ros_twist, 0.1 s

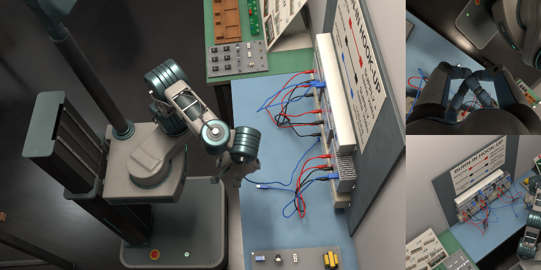R 375 -71 230, -17 19 -97, 5 98 18, 0, tips 0 -18 153, 10 0 151, 0 -8 138, -20 0 155. Base. Camera 469 -579 1377, -15 48 -87, 99 3 -16

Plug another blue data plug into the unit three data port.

twist: {linear: {x: -0.034, y: -0.082, z: 0.093}, angular: {x: 0.03, y: -0.05, z: 0.05}}
gripper: {position: 0.000}
thumb: {thumb_x: -0.010, thumb_y: -0.003, thumb_z: 0.005}
index: {index_x: 0.000, index_y: 0.000, index_z: 0.000}
middle: {middle_x: 0.000, middle_y: 0.000, middle_z: 0.000}
ring: {ring_x: 0.000, ring_y: 0.000, ring_z: 0.000}
cmd_vel: {linear: {x: 0.000, y: 0.000}, angular: {z: 0.00}}
